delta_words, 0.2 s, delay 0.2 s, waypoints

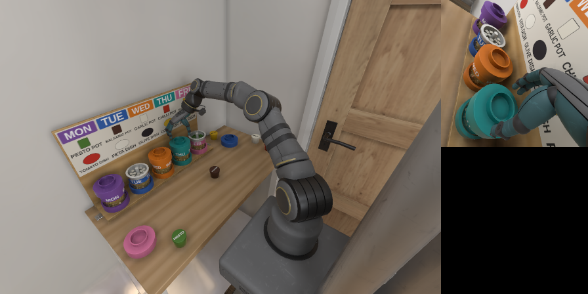R -183 455 738, 0 100 0, -97 0 -25, 66, tips 13 0 105, 18 80 105, 3 79 105. Base. Camera 1486, -1 58 82, 100 2 0

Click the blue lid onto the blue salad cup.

R right 35 up 6 away 24 cw 7 open 2t500498500i500500500m500502500 B500500500
